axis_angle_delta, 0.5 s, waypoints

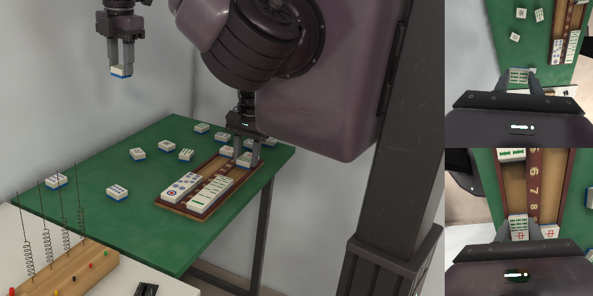R 329 -183 31, 0 0 -100, 99 17 0, 39. L 548 37 268, 0 0 -100, -100 0 0, 39. Base. Camera -237 686 568, 53 -72 -44, -78 -62 6

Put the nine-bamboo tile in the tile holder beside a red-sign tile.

right position: 0.0 -0.3 -0.2; rotation: -0.09 -0.28 -0.96 0.5; gripper: 3.0
left position: -0.1 0.0 0.0; rotation: -0.56 0.28 0.78 0.4; gripper: 3.0
base: 0.1 0.0 0.0
